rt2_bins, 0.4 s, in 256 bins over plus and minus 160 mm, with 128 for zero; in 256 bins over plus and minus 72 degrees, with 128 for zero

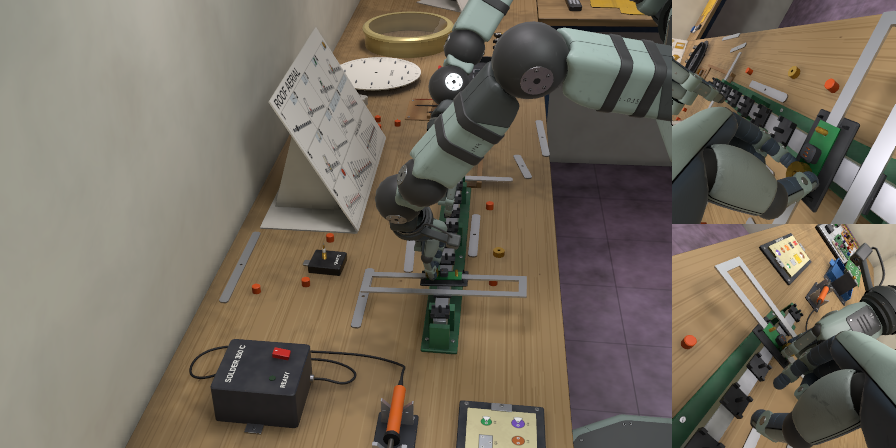R 456 20 921, 0 -1 -100, 3 100 -1, 13, tips 12 21 104, 12 58 105, 5 37 62, -9 34 55. L 477 137 869, 0 0 -100, 30 95 0, 4, tips 19 -28 103, 13 -52 104, 6 -38 53, -8 -36 47. Base. Camera 396 1286 1638, 17 -84 -51, -98 -17 -5

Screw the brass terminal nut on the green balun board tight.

0 128 128 128 128 128 128 212 128 128 128 128 128 128 128 128 128 128 128 128 128 128 128 128 128 148 233 132 143 133 125 113 133 128 128 128 128 128 128 128 128 128
